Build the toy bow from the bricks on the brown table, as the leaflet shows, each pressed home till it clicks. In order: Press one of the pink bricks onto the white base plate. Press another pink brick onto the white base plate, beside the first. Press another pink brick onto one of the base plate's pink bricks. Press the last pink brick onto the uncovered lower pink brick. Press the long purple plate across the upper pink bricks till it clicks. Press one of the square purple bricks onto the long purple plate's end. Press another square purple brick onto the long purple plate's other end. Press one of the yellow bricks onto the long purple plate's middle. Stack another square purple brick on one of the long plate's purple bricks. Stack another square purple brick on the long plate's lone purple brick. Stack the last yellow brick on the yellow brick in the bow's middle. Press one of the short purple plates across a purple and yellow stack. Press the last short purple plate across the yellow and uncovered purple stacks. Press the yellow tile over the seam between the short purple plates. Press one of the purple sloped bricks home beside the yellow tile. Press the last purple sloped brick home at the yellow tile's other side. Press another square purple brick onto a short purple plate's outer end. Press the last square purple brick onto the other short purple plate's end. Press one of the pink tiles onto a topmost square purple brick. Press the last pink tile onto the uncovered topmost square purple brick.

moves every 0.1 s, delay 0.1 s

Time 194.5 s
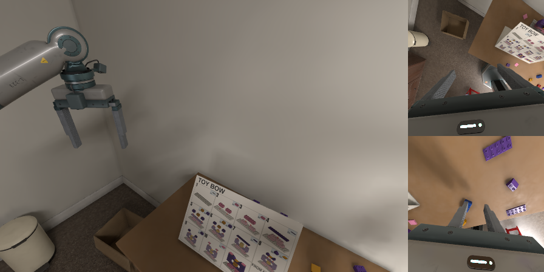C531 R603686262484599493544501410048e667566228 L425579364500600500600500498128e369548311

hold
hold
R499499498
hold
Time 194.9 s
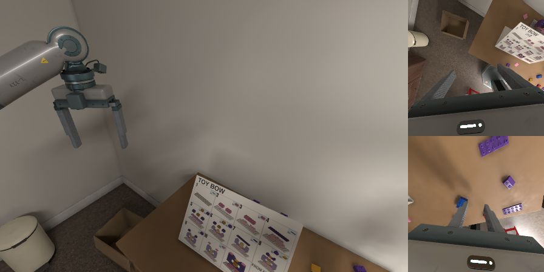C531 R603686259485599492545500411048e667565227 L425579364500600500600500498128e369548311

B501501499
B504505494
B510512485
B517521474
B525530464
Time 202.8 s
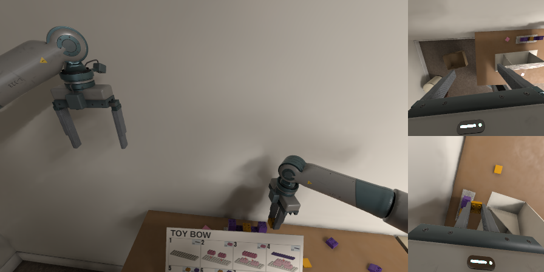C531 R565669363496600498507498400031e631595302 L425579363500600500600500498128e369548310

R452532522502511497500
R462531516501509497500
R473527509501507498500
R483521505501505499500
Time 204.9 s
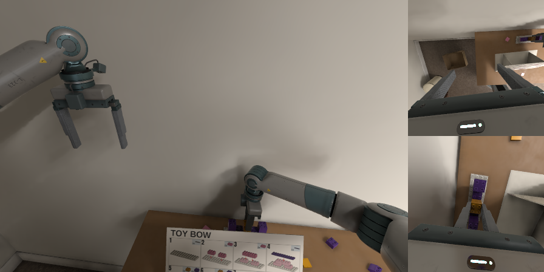C531 R547687372500600500491500400030e608606314 L425579363500600500600500498128e369548310

R501504499
R501501499
R501500499
hold
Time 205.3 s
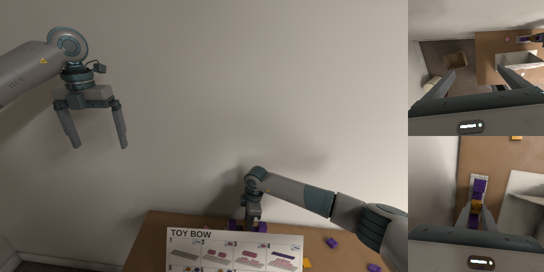C531 R547687373500600500491500400030e608606314 L425579364500600500600500498128e369549311

hold
hold
R501500499500500500518
hold
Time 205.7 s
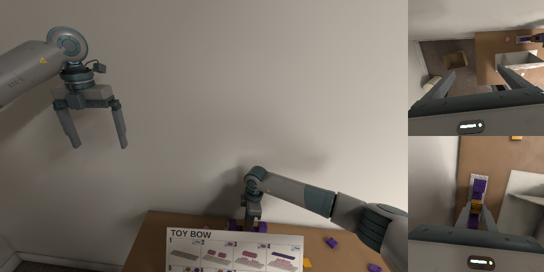C531 R547687372500600500491500400030e608606314 L425579363500600500600500498128e369548310

hold
hold
R500492499
R500482499
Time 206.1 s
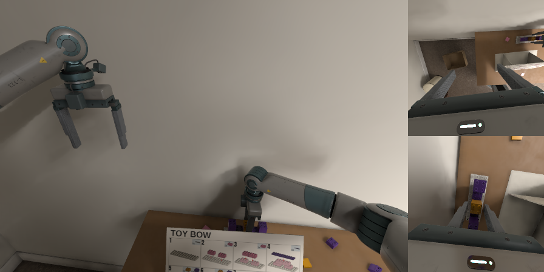C531 R547687372500600500491500400048e608606314 L425579363500600500600500498128e369548310

R507474498
R520472495
R536476490500499500500
R551480487500498501500
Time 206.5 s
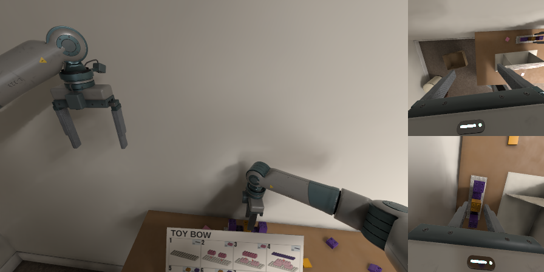C531 R549681372500600500491500400048e611603313 L425579363500600500600500498128e369548310

R563486482
R572491477500498501500
R578497471500498501500
R582502466
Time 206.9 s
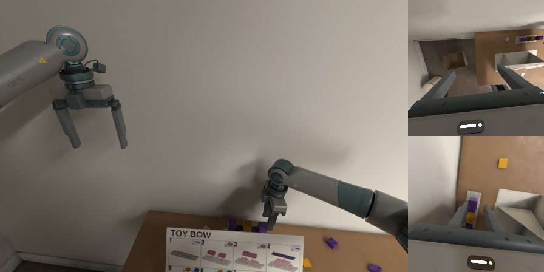C531 R568676367499600500493500400048e626598304 L425579363500600500600500498128e369548310

R585506460500498500500
R586510455
R586513450499498500500
R585516447
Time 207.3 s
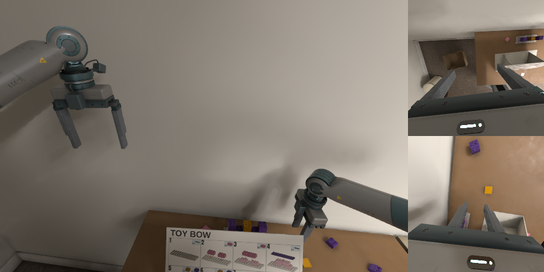C531 R595677355499600501496501400048e645594286 L425579363500600500600500498128e369548310

R583517445
R581519444500500499500
R578520443500500499500
R575520443
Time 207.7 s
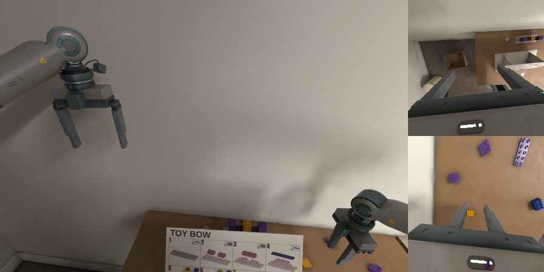C531 R623683337498600500497500400048e657588264 L425579364500600500600500498128e369548311

R571520445500499499500
R566519448
R560518453
R553516458500500499500
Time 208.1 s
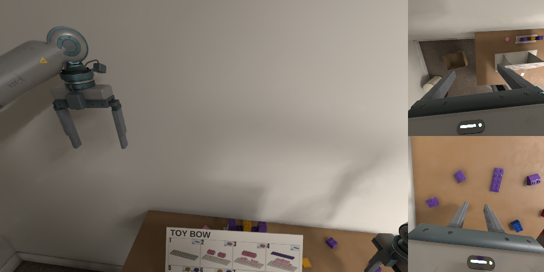C531 R646691320499600500498500400048e663580247 L425579364500600500600500498128e369548311

R543514466
R531510474
R519506483500500499500
R510502491
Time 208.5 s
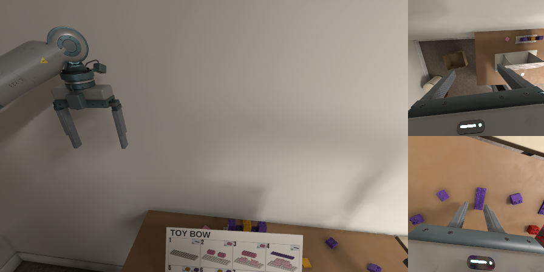C531 R662696308499600500498500400048e665576240 L425579364500600500600500498128e369548311

R503500496
hold
hold
hold
hold
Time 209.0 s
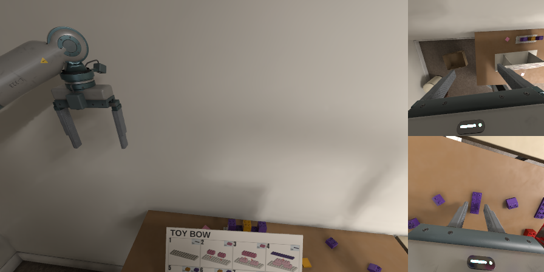C531 R665697305500600500498500400048e665575239 L425579364500600500600500498128e369548311

hold
R498499499
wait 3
R498510500
R498520500
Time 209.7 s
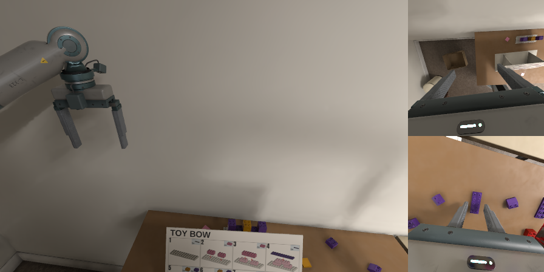C531 R664697305500600500498500400048e665575239 L425579364500600500600500498128e369548311

R498524500
R500521499
hold
R500505499
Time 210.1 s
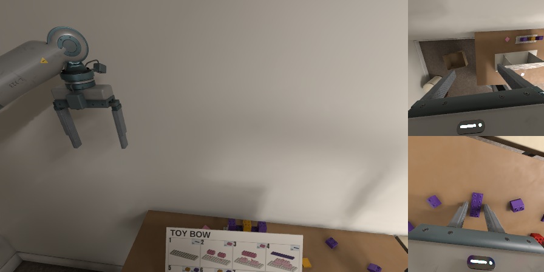C531 R664705305500600500498500400048e664580241 L425579364500600500600500498128e369548311

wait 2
R499499499
hold
R499499499500500500460
R499499499500500500460
